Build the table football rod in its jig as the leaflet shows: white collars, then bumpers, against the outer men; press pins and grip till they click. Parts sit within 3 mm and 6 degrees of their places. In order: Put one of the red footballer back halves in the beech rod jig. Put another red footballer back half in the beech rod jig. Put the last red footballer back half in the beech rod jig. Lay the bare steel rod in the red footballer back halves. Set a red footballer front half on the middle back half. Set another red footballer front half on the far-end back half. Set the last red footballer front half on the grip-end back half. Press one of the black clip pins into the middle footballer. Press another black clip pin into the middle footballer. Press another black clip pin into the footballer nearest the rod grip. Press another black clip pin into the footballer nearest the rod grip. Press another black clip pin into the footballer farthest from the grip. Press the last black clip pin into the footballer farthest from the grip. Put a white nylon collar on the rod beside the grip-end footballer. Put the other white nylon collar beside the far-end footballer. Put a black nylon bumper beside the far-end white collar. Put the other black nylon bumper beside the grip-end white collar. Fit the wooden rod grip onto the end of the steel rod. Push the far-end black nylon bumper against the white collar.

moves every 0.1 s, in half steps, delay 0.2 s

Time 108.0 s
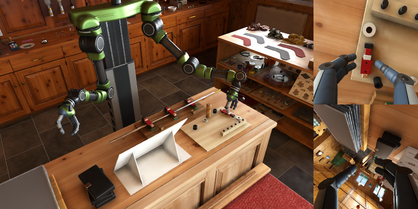C534 R376700491517555418561560552042t500470645i512529647m488529647e397722619 L616755598500600500427500431043t500530645i512470647m488471646e550692645

hold
hold
hold
hold
L497498500
L496498499
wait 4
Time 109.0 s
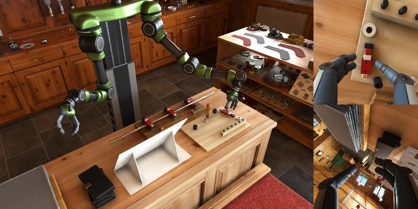C534 R376700491517555418561560552042t500470645i512529647m488529647e397722619 L616755597500600500427500431043t500530645i512470647m488471646e550692645

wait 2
L495508496
L492518494500502500500
L492524494
L495526496
L497524498
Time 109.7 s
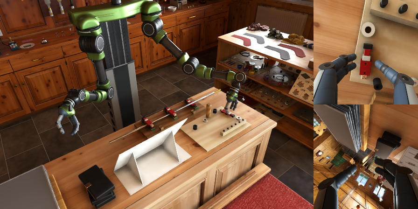C534 R376700491517555418561560552042t500470645i512529647m488529647e397722619 L615757597500600500427500432043t500530645i512470647m488471646e550692645

L497520500
L497514500498500499500
L499510502t500497500i500505499m500504500
Lt500489500i500513499m500512500
